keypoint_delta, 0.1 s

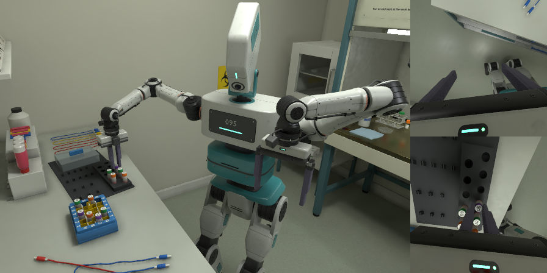R -415 707 1235, 0 100 0, 78 0 63, 20. L 227 501 729, 0 100 0, -83 0 56, 128. Base. Camera 781, 1 41 91, 100 -2 0

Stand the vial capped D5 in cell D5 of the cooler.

R500495500516500513484500487 B500500500
